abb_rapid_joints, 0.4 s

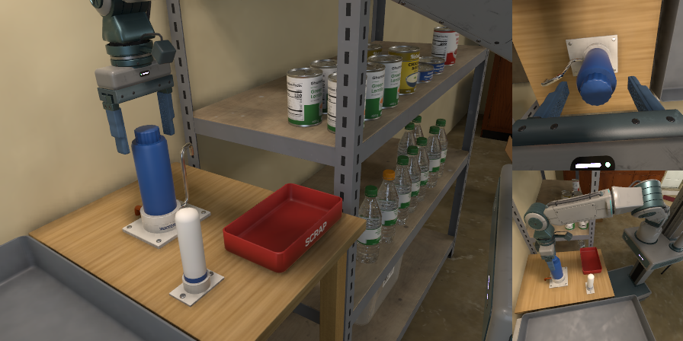R joints -34 58 -54 68 45 75 172, 693 86 177, -1 0 -100, 16 99 0, 85. Torso joints 578. Base. Camera 207 571 418, 45 -78 -43, -88 -48 -6
MoveAbsJ [-33.6,58.5,-53.9,67.6,45.4,74.9,172.0], vmax, fine, tool0;
g_MoveTo 85.0;
Set_torso [577.6];
Set_base [0.0,0.0,0.0];

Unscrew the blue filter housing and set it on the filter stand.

MoveAbsJ [-33.4,60.2,-52.8,69.0,46.5,72.2,171.6], vmax, fine, tool0;
